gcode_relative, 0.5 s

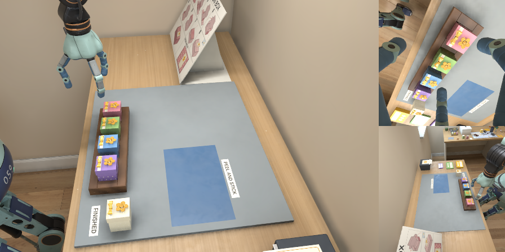R 332 107 176, 1 0 -100, 100 -8 1, 102, tips 0 -60 147, 51 30 147, -51 29 147. Base. Camera 442 -677 673, 15 74 -66, 98 -20 1

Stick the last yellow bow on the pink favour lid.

M2
